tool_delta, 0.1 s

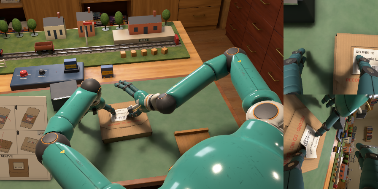R -66 807 918, -63 46 62, -33 -89 32, 126, tips 0 -74 145, 12 72 146, -12 72 147. L -195 882 905, -6 92 38, 98 -2 21, 126, tips 0 75 145, 12 -74 147, -12 -74 147. Base. Camera 920, 0 65 76, 100 0 0

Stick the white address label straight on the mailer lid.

R499493487t500501500i500500500m500500500 L498498505503499501491t500493502i500501500m500501500 B500500500
